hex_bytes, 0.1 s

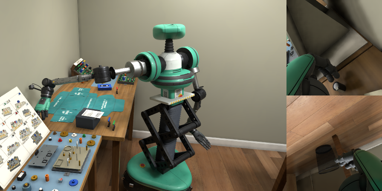R 592 1095 1532, 39 1 -92, 61 75 26, 96, tips 15 -12 123, 21 106 124, 4 106 125, -13 107 122, -28 104 102. L -550 716 1147, 0 100 0, 9 0 100, 34, tips 15 -23 124, 24 -71 125, 7 -72 125, -10 -41 66, -22 -39 60. Base. Camera 1546, 3 41 91, 100 -7 0

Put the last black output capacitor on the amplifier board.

800800800800800800000800800800800800800800800800800800800800800800800800800800800800B797FF7C2800800834800800841801800800800800800800800800800
